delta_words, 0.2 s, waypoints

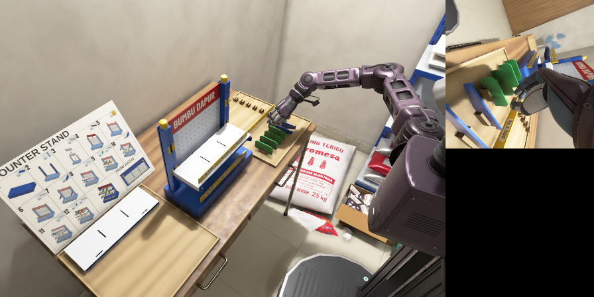R 220 786 914, -44 87 19, -49 -6 -87, 14, tips 13 26 104, 17 53 105, 3 52 105, -11 53 102, -23 55 92. Base. Camera 873, 0 72 70, 100 0 0

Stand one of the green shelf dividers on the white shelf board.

R down 3 tipaway 0 close 1t500500500i500500500m500500500r500500500l500500500 B500500500
